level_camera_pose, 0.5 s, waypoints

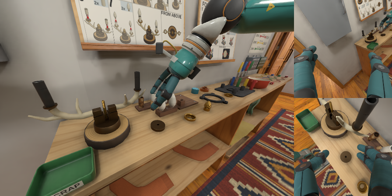R 27 125 275, -53 84 9, 12 -4 99, 71, tips 0 -44 146, 12 43 147, -12 44 147. L -416 -85 -256, -6 20 98, 91 41 -3, 126, tips 0 75 145, 12 -74 147, -12 -74 147. Base. Head -29 25. Camera 1071, 0 42 91, 100 0 0
R507531319447584509512496599071t500500500i500500500m500500500 L396479186494520598591541497126t500500500i500500500m500500500 B500500500 E500500

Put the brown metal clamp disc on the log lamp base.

R510549320492600498473499596071m500501500
